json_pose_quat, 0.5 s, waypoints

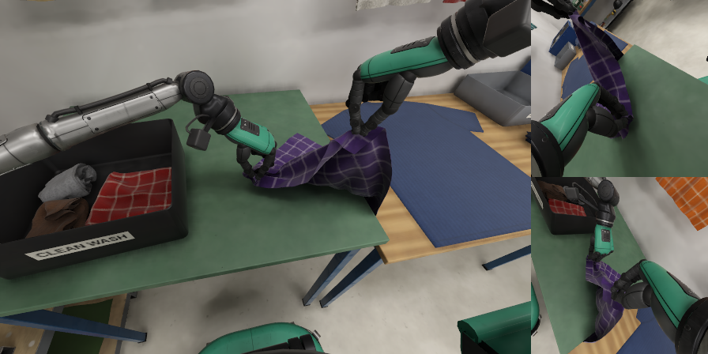R 384 -236 1098, 1 0 -100, 80 60 1, 0, tips 17 40 125, 24 50 125, 7 49 126, -10 43 56, -22 42 51. L 451 -71 940, 0 1 -100, 15 99 1, 0, tips 15 -35 124, 23 -48 124, 6 -47 125, -10 -43 56, -22 -42 51. Base. Head -12 43. Camera 129 -17 1305, 64 -15 -76, -20 -98 2
{"right": {"position": [0.384, -0.236, 1.098], "rotation": [0.003, 0.446, 0.895, 0.002], "gripper": 0.000, "thumb": [0.017, 0.040, 0.125], "index": [0.024, 0.050, 0.125], "middle": [0.007, 0.049, 0.126], "ring": [-0.010, 0.043, 0.056], "little": [-0.022, 0.042, 0.051]}, "left": {"position": [0.451, -0.071, 0.940], "rotation": [0.001, 0.077, 0.997, 0.003], "gripper": 0.000, "thumb": [0.015, -0.035, 0.124], "index": [0.023, -0.048, 0.124], "middle": [0.006, -0.047, 0.125], "ring": [-0.010, -0.043, 0.056], "little": [-0.022, -0.042, 0.051]}, "base": [0.000, 0.000, 0.000], "head": [-0.201, 0.749]}

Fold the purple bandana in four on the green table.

{"right": {"position": [0.384, -0.237, 1.110], "rotation": [0.001, 0.446, 0.895, 0.001], "thumb": [0.016, 0.050, 0.121], "index": [0.022, 0.047, 0.124], "middle": [0.006, 0.042, 0.123], "little": [-0.021, 0.041, 0.051]}, "left": {"position": [0.434, -0.048, 0.992], "rotation": [0.004, -0.028, 1.000, 0.002], "thumb": [0.016, -0.041, 0.122], "index": [0.023, -0.046, 0.124], "middle": [0.006, -0.043, 0.123], "ring": [-0.011, -0.043, 0.056], "little": [-0.021, -0.041, 0.051]}}
